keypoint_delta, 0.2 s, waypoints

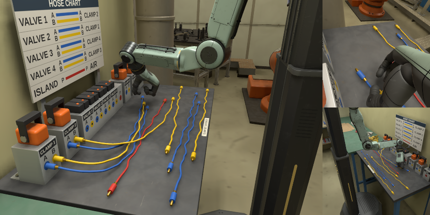R -89 422 1152, -28 93 22, 88 16 45, 11, tips 23 35 129, 23 78 131, 8 52 89, -14 48 79. Base. Camera 462, 0 39 92, 100 0 0

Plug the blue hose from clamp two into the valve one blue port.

R505505513498499505507499508t501500500i500500500m500500499r500500499 B500500500
